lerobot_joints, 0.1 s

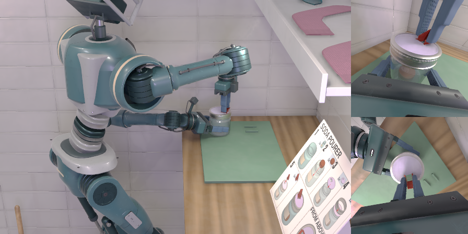R joints 100 21 -112 85 -78 73 -56, 503 -80 125, 1 0 -100, 90 44 1, 17. L joints 14 5 -56 95 133 48 63, 496 -62 48, 94 -24 -25, -25 -97 -1, 84. Torso joints 395. Base. Camera -696 -1532 961, 50 75 -42, 83 -56 -1
{"right_j1.pos": 100.4, "right_j2.pos": 20.7, "right_j3.pos": -112.0, "right_j4.pos": 84.6, "right_j5.pos": -78.3, "right_j6.pos": 72.6, "right_j7.pos": -55.9, "right_grip.pos": 15, "left_j1.pos": 13.9, "left_j2.pos": 4.6, "left_j3.pos": -55.9, "left_j4.pos": 95.0, "left_j5.pos": 132.9, "left_j6.pos": 48.2, "left_j7.pos": 63.1, "left_grip.pos": 77, "t1.pos": 395.2, "forward.pos": 0.0, "left.pos": 0.0, "turn_left.pos": 0.0}

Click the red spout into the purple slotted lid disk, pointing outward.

{"right_j1.pos": 99.1, "right_j2.pos": 20.3, "right_j3.pos": -112.7, "right_j4.pos": 84.0, "right_j5.pos": -78.8, "right_j6.pos": 71.9, "right_j7.pos": -56.1, "right_grip.pos": 0, "left_j1.pos": 13.9, "left_j2.pos": 4.6, "left_j3.pos": -55.9, "left_j4.pos": 95.2, "left_j5.pos": 133.2, "left_j6.pos": 48.3, "left_j7.pos": 62.8, "left_grip.pos": 67, "t1.pos": 394.3, "forward.pos": -0.3, "left.pos": 0.0, "turn_left.pos": 0.0}
